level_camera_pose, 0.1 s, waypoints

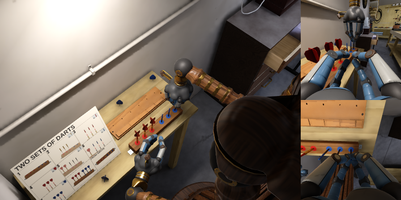R 174 1314 835, 0 100 0, 100 0 2, 0, tips 0 -9 179, 10 0 179, 1 10 178, -8 0 179. L 77 1322 630, 35 2 94, 67 -71 -23, 18, tips 0 19 179, 18 0 178, 0 -19 179, -19 0 179. Base. Camera 1431, 3 84 54, 100 -3 0
R544828459500600500600500502000t500500500i500500500m500500500r500500500 L519830407535502594567429477018t500500500i500500500m500500500r500500500 B500500500

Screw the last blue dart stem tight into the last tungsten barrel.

R544829459500600500600500492000t502509494i485505491m497484490r514498491 L519831407535501594567430476018i500499500r501501500
